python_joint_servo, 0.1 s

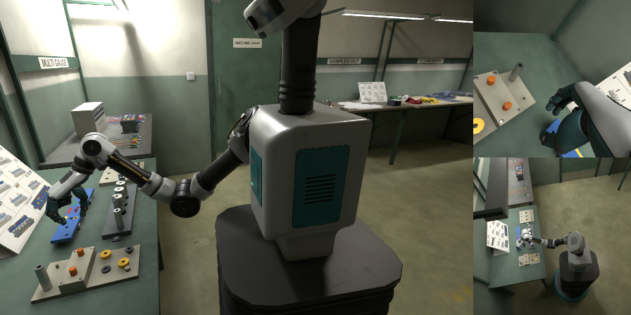R joints 39 13 98 33 -101 -22, 572 -244 129, 1 0 -100, 84 55 1, 34, tips 15 22 124, 24 71 125, 6 71 125, -10 40 66, -22 39 59. Torso joints 345. Base. Camera 198 423 555, -16 -91 -38, -98 18 0
arm.servo_j([0.682, 0.227, 1.714, 0.574, -1.757, -0.382])
arm.gripper.move(0.034)
arm.move_thumb(0.015, 0.022, 0.124)
arm.move_index(0.024, 0.071, 0.125)
arm.move_middle(0.006, 0.071, 0.125)
arm.move_ring(-0.010, 0.040, 0.066)
arm.move_little(-0.022, 0.039, 0.059)
torso.move(0.345)
base.move(0.000, 0.000, 0.000)

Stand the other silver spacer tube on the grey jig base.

arm.servo_j([0.732, 0.050, 1.659, 0.435, -1.793, -0.468])
arm.move_index(0.024, 0.072, 0.125)
arm.move_little(-0.021, 0.039, 0.059)
